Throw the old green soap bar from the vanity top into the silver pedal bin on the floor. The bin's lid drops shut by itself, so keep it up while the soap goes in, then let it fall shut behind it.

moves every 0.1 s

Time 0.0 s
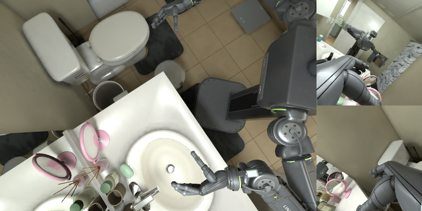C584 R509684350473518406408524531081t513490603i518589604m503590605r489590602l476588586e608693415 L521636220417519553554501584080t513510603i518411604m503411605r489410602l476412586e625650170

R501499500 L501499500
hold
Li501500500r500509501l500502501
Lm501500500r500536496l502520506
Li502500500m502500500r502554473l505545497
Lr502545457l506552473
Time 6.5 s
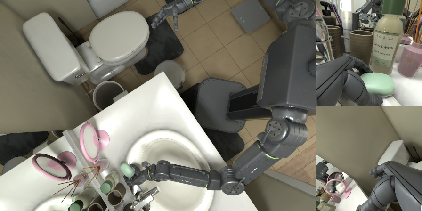C584 R509684350473518406408524531081t513490603i518589604m503590605r489590602l476588586e608692415 L467743193434570529544503590051t513491605i520430606m505425605r492466556l482467550e582710192

Lt500499500i500500499m500501500
Lt500493500i500503500m500505500r500500499l501500499
Lt501486498i500506499m500508499r500500497l501500498
Lt501482497i499509499m499510498
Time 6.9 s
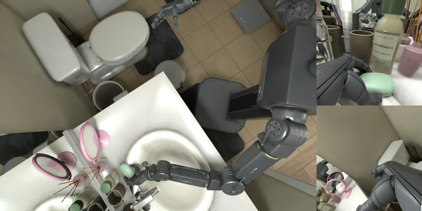C584 R509684350473518406408524531081t513490603i518589604m503590605r489590602l476588586e608692415 L467743193434570529544503590049t513490605i520430605m506426605r492466555l482467550e582710192

L502497501i499510499l501500498
L503493502t501484497i499514498m499511498r500500498l500500498
L505485503i499514499r500500498
L507474505t502485498r500500498l500500498e502489490
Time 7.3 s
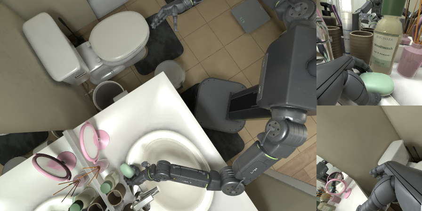C584 R509684350473518406408524531081t513490603i518589604m503590605r489590602l476588586e608692415 L468742193435570529544503590045t512488604i520431605m505429605r492466552l482467547e582709191

L509465510500500501500t502483497i499512499m500508499r500500498
L510459517501499502500
L511457523502499504500t502481497i499510499m500506500r500500498l500499498
L512456528502498505500
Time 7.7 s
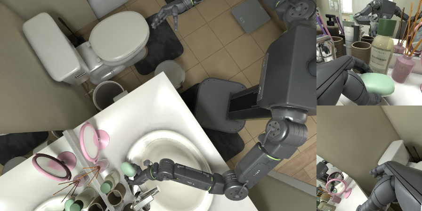C584 R509684350473518406408524531081t513490603i518589604m503590605r489590602l476588586e608692415 L470730197433568529543503590045t512488604i520432605m505430605r492467550l482467545e584706188

L512460527
L510468523501499504500t503482497i499511499m500507499r500499499l500499499
L506478515
Le498498500
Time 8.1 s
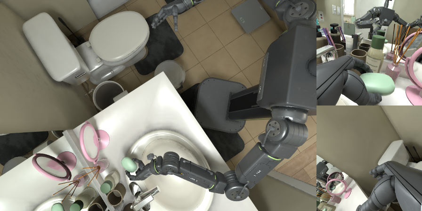C584 R509684350473518406408524531081t513490603i518589604m503590605r489590602l476588586e608692415 L473719205430565529541504591045t513488605i520432605m505430605r492466548l482465544e584706188

L502494504501500501500
Lt501482497r500499499l500500499
hold
hold
hold
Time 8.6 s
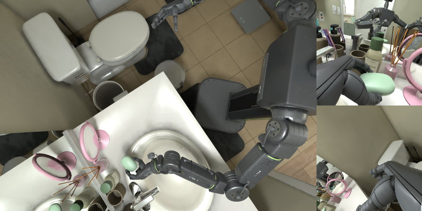C584 R509684350473518406408524531081t513490603i518589604m503590605r489590602l476588586e608692415 L473718206429564530541503591045t513488605i520432606m505430605r492465547l482465543e584705187

Rt515507502i501506498m500503500
Rt540533497i502517491m500513497r499506498l499501499
Rt550558483i503524485m500523493r498518492l497505497
Rt533575466i504526480m500529487r497522488l493510492
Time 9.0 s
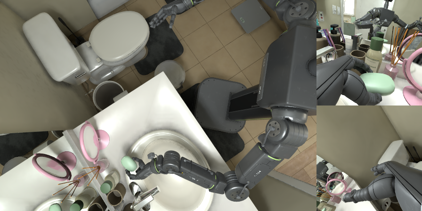C584 R509684350473518406408524531073t550516602i519603598m503602603r489597600l476588586e608692415 L473718206429564530541503591045t513488605i520432606m505430605r492465547l481465543e584705187

Rt501569462m500523487r497523484l492513488
Rt484544474l493513487
Rt485519490i501503497m501507494r499505496l496505495 L501499500
Rt490505499i501499501m501496503r500498501l498502498
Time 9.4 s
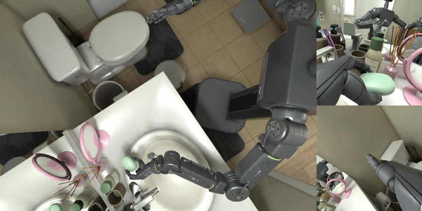C584 R509684350473518406408524531027t553583565i522619583m503626590r486619585l467602574e608692415 L473718206429564530541503591045t513488605i520432606m505430605r492465547l481465543e584705187

Rt493496507i501491509m500456517r501478514l500492506
Rt489490512i501479516m500417500r504434510l505462514
Rt484484513i502482513m501419464r505417476l512435495
Rt483487508i501483510m502451451r504439453l513440468
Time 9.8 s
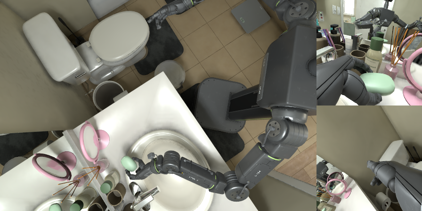C584 R509684350473518406408524531000t540575576i524602597m504547592r490555596l468562588e608692415 L473718206429564530541503591045t513488605i520432606m505430605r492465547l481465543e584705187

Ri500490504r502476456l514469461
Rl506495473
Rt498498500m500500494l500500490
Rt499498501m500501496r500500498
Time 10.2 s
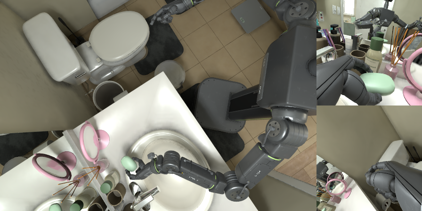C584 R509684350473518406408524531000t528567579i524592602m505533557r492531553l482531548e608692415 L473718206429564530541503591045t513488605i520432606m505430605r492465547l481465543e584705187

R502502499498500499500t500498500r500501497l500500498
R503507497494500494500r500501497
R504515493487499487500t500499500
R506524489478498479500
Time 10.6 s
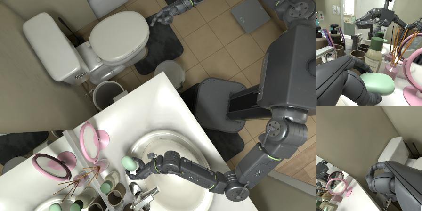C584 R509686349474514405409531529000t528566579i524592601m505534554r492532550l482531546e608693415 L473718206429564530541503591045t513488605i520432606m505430605r492465547l481465543e584705187

R508534484469498471500
R511541480461499462500
R514548476454499453500e503525488
R517553474447500445500e505528486
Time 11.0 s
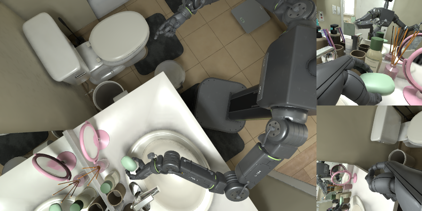C584 R511695344476491403424564513000t528565579i524592601m505534554r492532550l482531546e609700412 L473718206429564530541503591045t513488605i520432606m505430605r492465547l481465543e584705187

R520557472441500437500e508531483
R522560473436501430500e511535479
R524562473432501424500e515537476
R526564475428502419500e519539473
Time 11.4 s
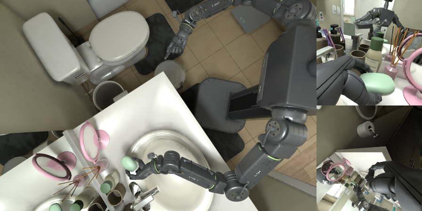C584 R517712336455455423482589459000t528565579i524592601m505534554r492532550l482531546e612710406 L473718206429564530541503591045t513488605i520432606m505430605r492465547l481465543e584705187

R527566477425503416500e523538471
R529569481423503414500e528537469
R531572484421504415500e531535467
R534576487419506416500e534533466
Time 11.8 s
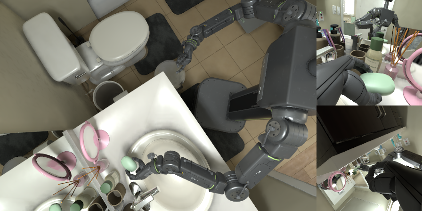C584 R524734330413471460537516408000t528565579i524592601m505534554r492532550l482531546e620722397 L473718206429564530541503591045t513488605i520432606m505430605r492465547l481465543e584705187

R537579490418509419500e537529465
R541581493419511423500e539526465
R545582494422515429500e540522465
R550581495425518435500e540518466
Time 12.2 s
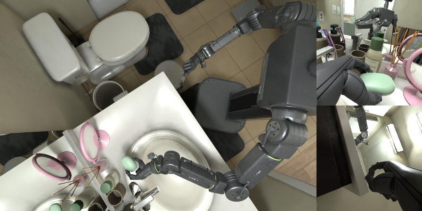C584 R537764326411532469487415448000t528565579i524592601m505534554r492532550l482531546e632731386 L473718206429564530541503591045t513488605i520432606m505430605r492465547l481465543e584705187

R555579496431521441500e539513468
R557574497437523448500e537509470
R558568496445524454500e534506472
R556560496452524460500e530504475
